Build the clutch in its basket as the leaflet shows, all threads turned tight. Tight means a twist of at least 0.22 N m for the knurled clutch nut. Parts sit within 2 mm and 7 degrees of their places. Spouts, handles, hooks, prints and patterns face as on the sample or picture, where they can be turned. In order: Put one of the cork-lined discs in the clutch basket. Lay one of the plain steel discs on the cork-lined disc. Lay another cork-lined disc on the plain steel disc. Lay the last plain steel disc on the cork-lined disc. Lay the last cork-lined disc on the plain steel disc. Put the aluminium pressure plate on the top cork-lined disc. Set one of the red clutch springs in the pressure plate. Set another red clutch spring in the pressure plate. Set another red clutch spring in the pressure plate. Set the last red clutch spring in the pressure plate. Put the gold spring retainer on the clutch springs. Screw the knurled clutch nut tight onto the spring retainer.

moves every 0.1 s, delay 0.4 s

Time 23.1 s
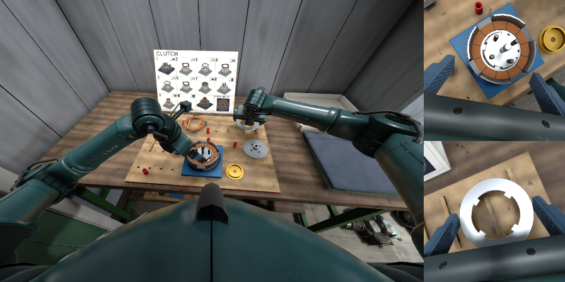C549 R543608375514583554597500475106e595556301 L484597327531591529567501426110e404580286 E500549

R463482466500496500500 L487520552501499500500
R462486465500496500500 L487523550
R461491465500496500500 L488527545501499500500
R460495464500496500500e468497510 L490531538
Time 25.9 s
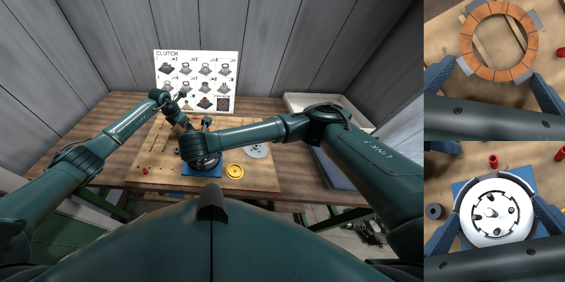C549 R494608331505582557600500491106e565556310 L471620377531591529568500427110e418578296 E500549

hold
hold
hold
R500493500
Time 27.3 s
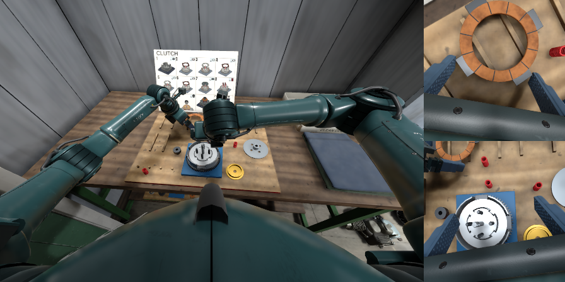C549 R506590334495582557600500509110e580546309 L472615376531591529569500427107e417577297 E500549

R548521512500485501500 L512477450499502499500
R544525511501487500500 L512478450
R538529509501491500500e521501472 L513482448e495504493
R527527508 L512489449499501500500e498507493
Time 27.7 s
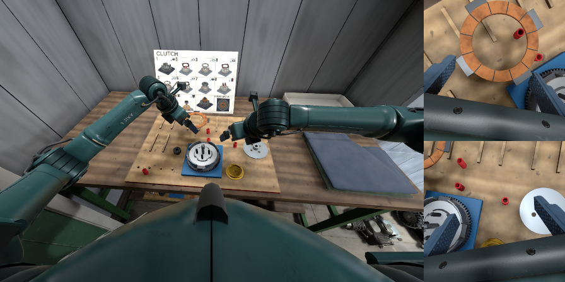C549 R528595340482582554595500532110e608546295 L476602359531590530568501427107e410576293 E500549

R517520505500499500500 L511497453
R508512502 L509503462
R503505501 L507505474
L504504485
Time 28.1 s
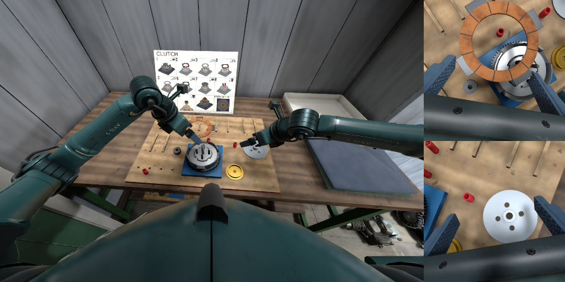C549 R546606345473582551588500547110e622547279 L481593338532590529567500426107e405577290 E500549

R500500500 L502502494
hold
hold
hold
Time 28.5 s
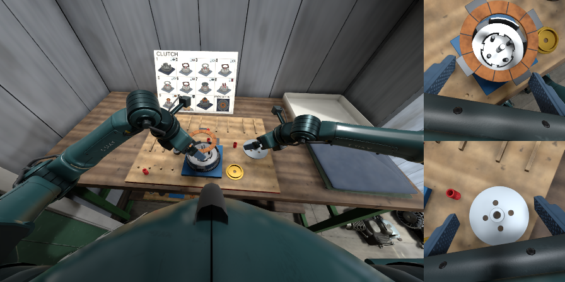C549 R549611346472582551588500548110e624548276 L485594324532590528566500425107e405580287 E500549

R500507500 L500510501500501500500
R500514501 L500520501
R500518501 L500526500500501500500
R500516500 L500525500
R500513500 L501521500
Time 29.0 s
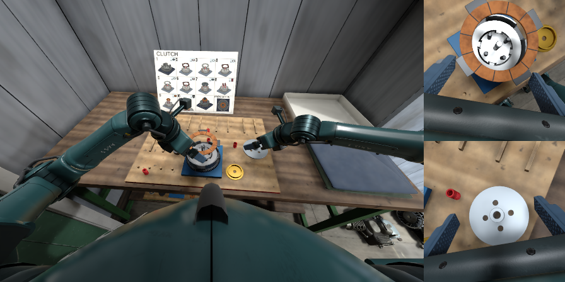C549 R549611346472582551588500547110e624548276 L485595323532591528566500425107e405581287 E500549

R499509500 L500517500
R500504500 L500513500
L500511499
L500506500
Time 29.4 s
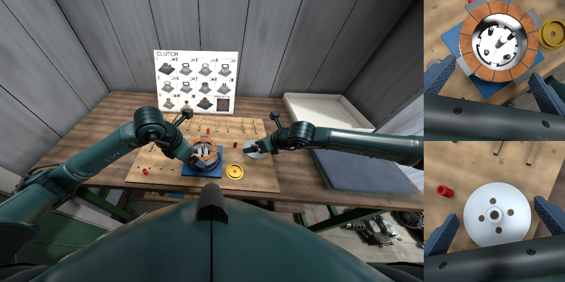C549 R549617346473582551588500547110e623551277 L485604323532591528565500424107e403584282 E500549

hold
R500501500
hold
R500501500500500500486 L500500500500500500510
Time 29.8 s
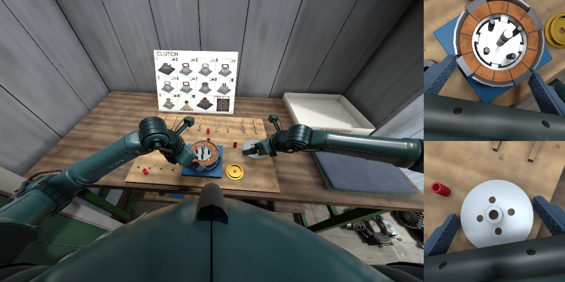C549 R549620346472582551588500548110e623552277 L485611323532591528565500424107e403586280 E500549

hold
hold
hold
hold
hold
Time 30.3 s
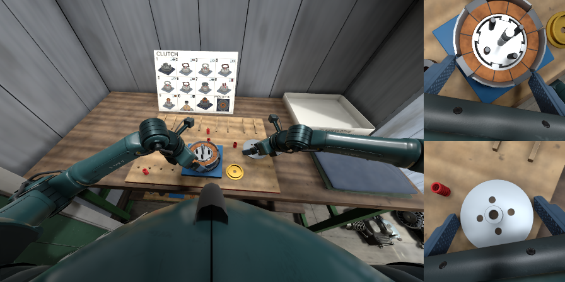C549 R549620346473582551588500548110e622552277 L485611323532591528565500424110e403586280 E500549

R499498499 L500498500
R496487498 L499485500
R490474498500502500500 L494472499501499499500
R476466495500508500500e490492516 L478470497502498498500
R463465491500514499500 L461477495502497497500
R457465490500517499500 L451492493503497496500
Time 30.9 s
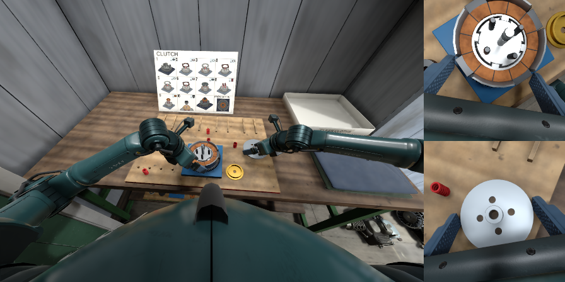C549 R549620346473582551588500548106e623552277 L485611323532591528565500424110e403586280 E500549

R456467489500517500500 L447505492503497496500
R455470489500517500500 L446512492503496496500
R454474488500518500500e443496541 L447513492503496496500
R452480487500518500500e436496537 L451515492503497497500
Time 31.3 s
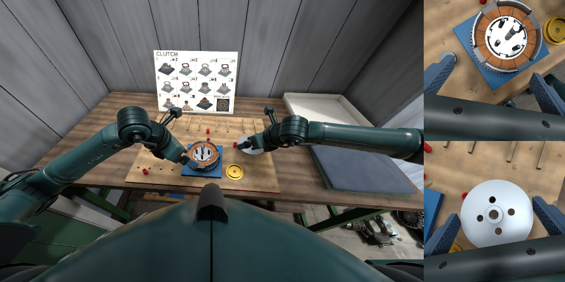C549 R539608343479582553593500537106e618550283 L476600322534589531567500426110e394581277 E500549

R450486486500517500500e432498531 L457515494502498498500
R452493487500513500500 L468513496
R456499488500508500500e446496514 L480509497
R467500491e462489508 L491504499
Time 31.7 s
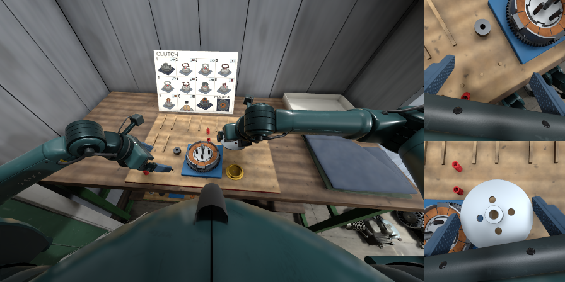C549 R520595339493582557599500512106e598550301 L453603319537585537571499430110e374567253 E500549

R479500494e477490504 L497502499
R491501497500500500500
hold
R500499500
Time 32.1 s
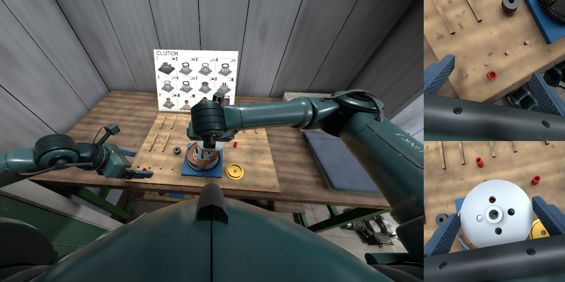C549 R500591333505582557600500492106e572548311 L439608316538584539572500431110e368548241 E500549

hold
hold
hold
L501500500
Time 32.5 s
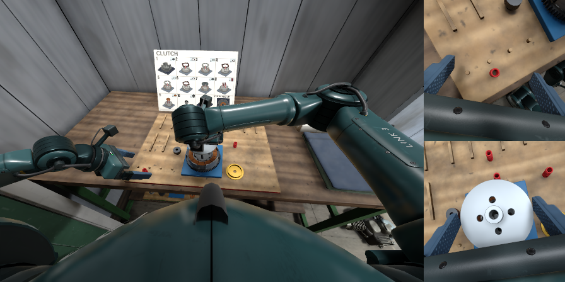C549 R494591331505582557600500491106e565546312 L438609316538584539572499431110e367547241 E500549

hold
hold
L500500499
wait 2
R499501499501500500500 L500501500501500500460
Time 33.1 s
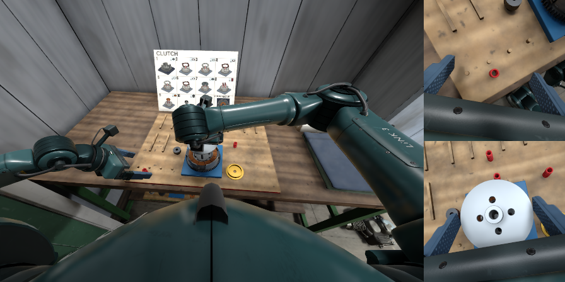C549 R494591332505582557600500491106e565546312 L438609316538584539572500431110e367547241 E500549

R499503498 L501502499501500500460
R499505498501500500500 L501502499500500500460
R500505499 L501502499500500500460
R500506500 L501502500500500500460
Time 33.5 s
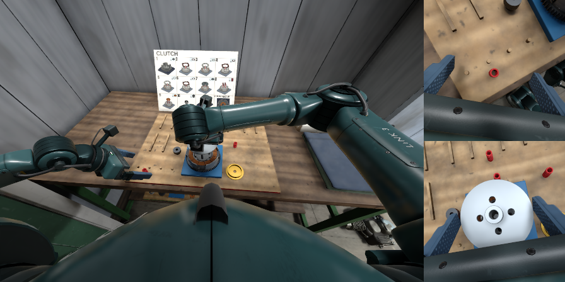C549 R494591332505582557600500491106e565546312 L438609316538584539572500431110e367547241 E500549

R500507500 L501502499500500500460
R500511500 L501502499500499500460
R500514499 L500502499500500500460
R500514499 L500502499500500500467
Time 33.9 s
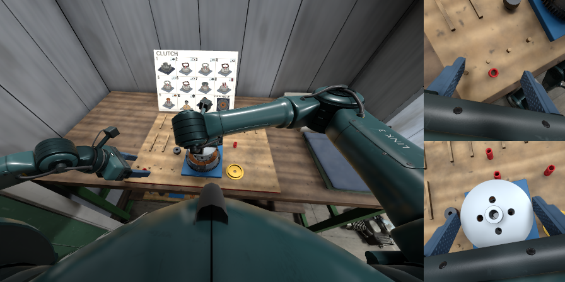C549 R494594331505581558600500491106e565547312 L439609316538584540572500431077e367547241 E500549

R500512500 L500502500
R500511500 L501502500
R501511500 L501503500
R500510500
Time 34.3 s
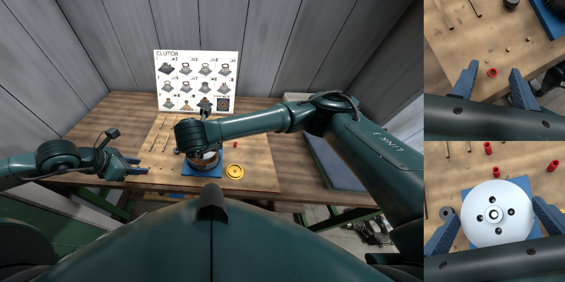C549 R494599331505581558600500491106e565550311 L439610316538584540572500431041e367548241 E500549

R500509500 L500502499
L500502500
R500501499 L500503500
L500505500
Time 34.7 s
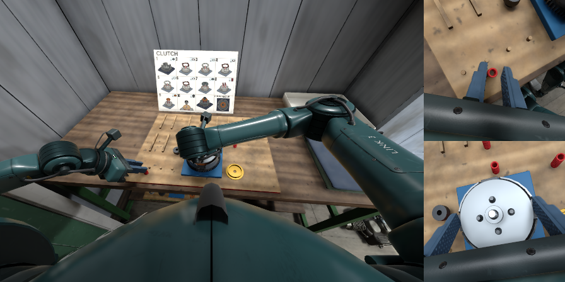C549 R494604331505581558600500491106e565552311 L439611315538584540573500431022e368549241 E500549

L500508500
L500509500
L500509499
L500506499
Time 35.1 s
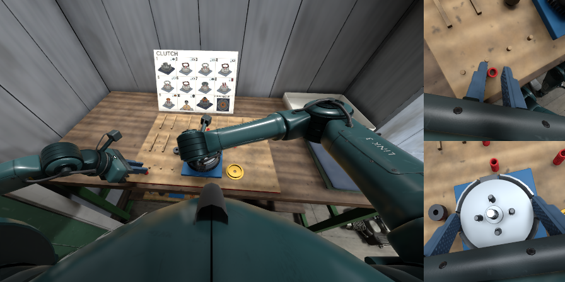C549 R494606331505581558600500491106e565554311 L439612315538584540573500431022e368550241 E500549

hold
hold
hold
R500500500500500500510 L500500500500500500488
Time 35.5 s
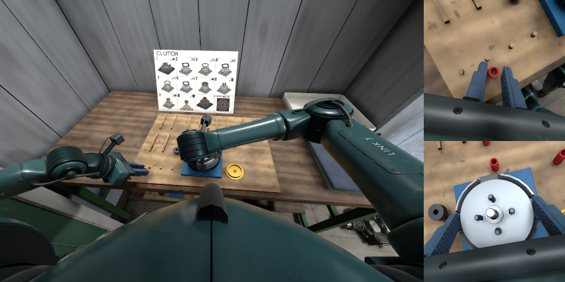C549 R494606331505581558600500491106e565554311 L439616315538584540572500431022e368552241 E500549

hold
hold
hold
hold
hold
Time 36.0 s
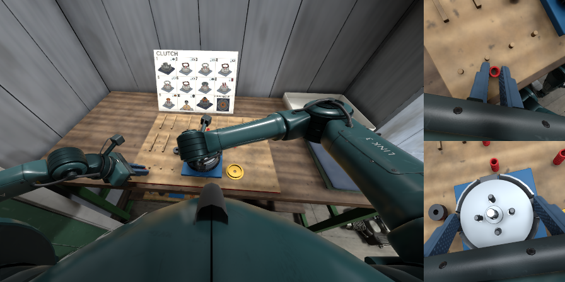C549 R494606331505581558600500491110e565554311 L439617315538584540573500431015e368552241 E500549

R501493500 L500495501
R501482501 L500488501
R508474505 L507481502500504500500
R520473511499500500500 L516478504500509500500
R532483517 L524477508500514500500
R538500520498500500500 L527480508500517500500
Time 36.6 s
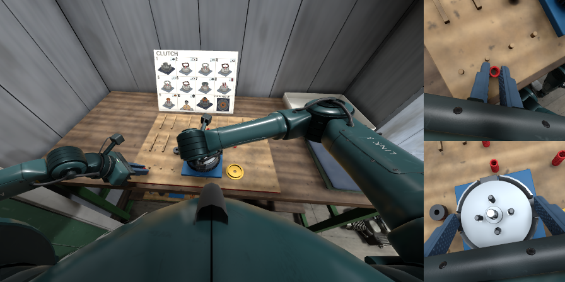C549 R494604331505581558600500491110e565553311 L439615316538584540573500431015e368552241 E500549

R541513521 L528482508500518500500
R542519521498500500500e540503486 L528482508500519500500
R539519519e534501486 L528483508500519500500
R534518517499500500500 L528484508501518500500
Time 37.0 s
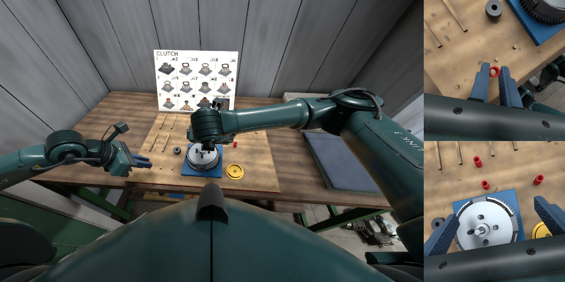C549 R504596337505582557600500491110e574548311 L447606318543584533561500421015e369557245 E500549

R525516513 L529486508501518500500
R517512509 L530488508500519500500
R509507505 L530491509500519500500
L530493509500518500500
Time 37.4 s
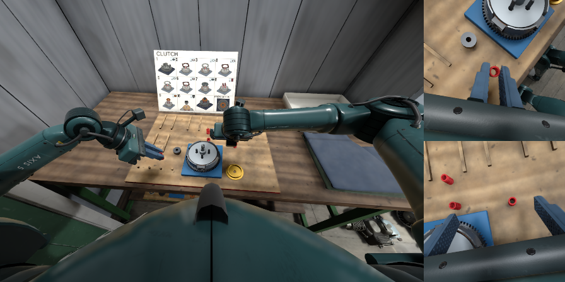C549 R519602344505583555600500491110e590549305 L457600321550584522540500408015e377569258 E500549

R501500500 L531496510500516500500
L533498511500512500500
L530499510500507500500
L522500508501503500500
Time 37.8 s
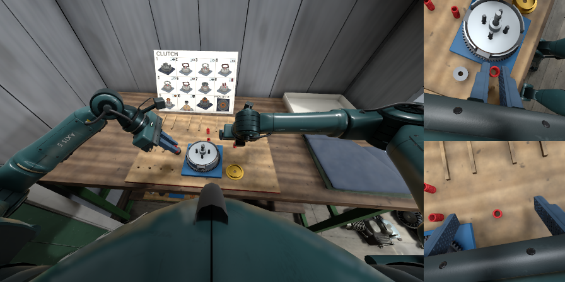C549 R527608348505584554600500492110e597551301 L472594325554584505510500400015e388575274 E500549

L513500505
hold
hold
hold
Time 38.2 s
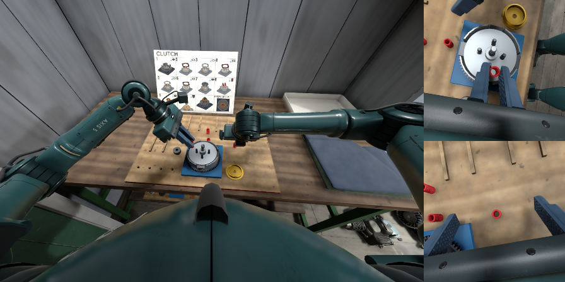C549 R527608348505584554600500491110e597551301 L485593329554584496494499400015e400576287 E500549

hold
R500501500500500500460 L500504500
R500502501500500500460 L500508500
R500503501500500500460 L500510500
R500503500500500500460 L500510500499500500500
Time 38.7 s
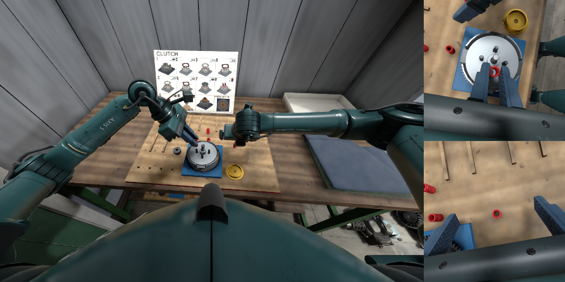C549 R527608348505584554600500491110e597551301 L487593330554584497494500400015e403576289 E500549

R500503500500500500460 L500511500
R500502500500500500460 L500512500
R500502500500500500460 L500513500
R499502500500500500460 L500512500
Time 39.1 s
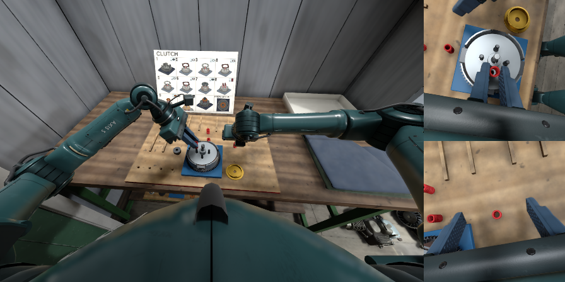C549 R528609349505584554600500491084e597551301 L487597330554584497494500400015e403577288 E500549

R499503500 L500507500
R500503500 L500502500
hold
R500502500
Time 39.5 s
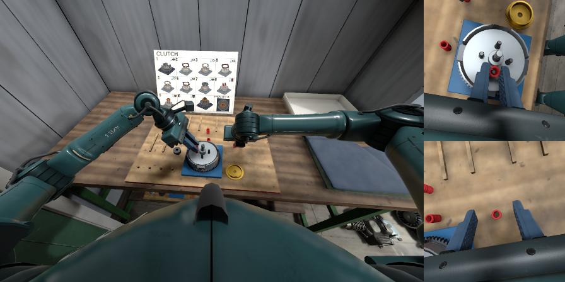C549 R528609349505584554600499491048e597551301 L487602330554584496494499400015e403579286 E500549

R500503500
R500503500
R500502500
R500502500
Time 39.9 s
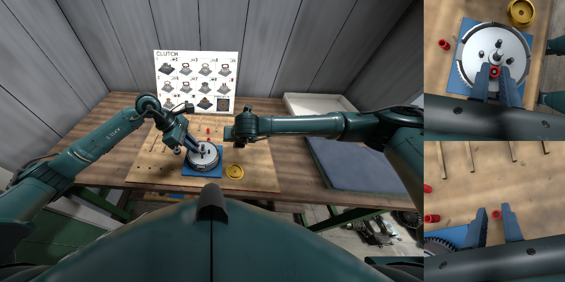C549 R527610349505584554600499491022e596552301 L487603330554584496494499400015e403580286 E500549

R500505500
R500507500
R500509500
R500509500
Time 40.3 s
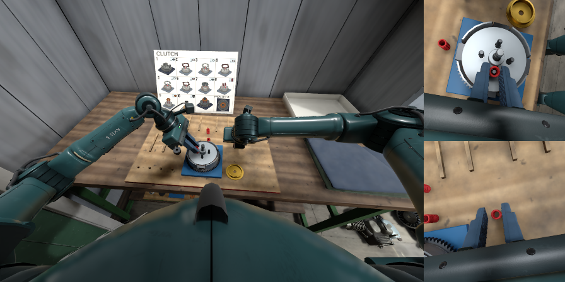C549 R527612349505584554600499491022e596553301 L487603330554584496494499400015e403580286 E500549

R500506499
hold
hold
hold
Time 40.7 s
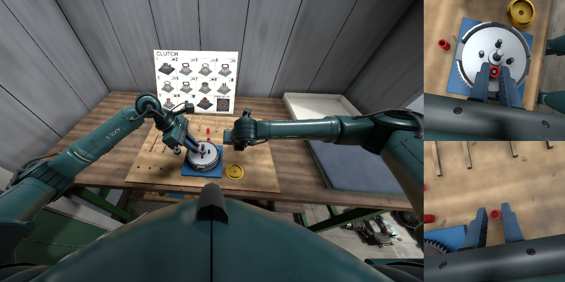C549 R527615349505584554600499491022e596554301 L487603330554584496494499400015e403580286 E500549

R500500501500500500488 L500500500500500500510
L500500500500500500507
hold
hold
hold
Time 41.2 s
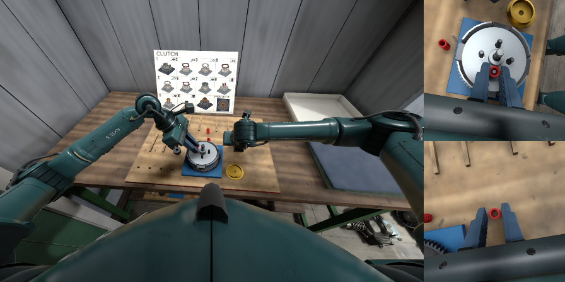C549 R527616349505584554600499491022e596555301 L487603330554584496494499400015e403580286 E500549

hold
L500496500
L500489500
L496485501500498501500
L489486503500493504500
L484491505500488506500
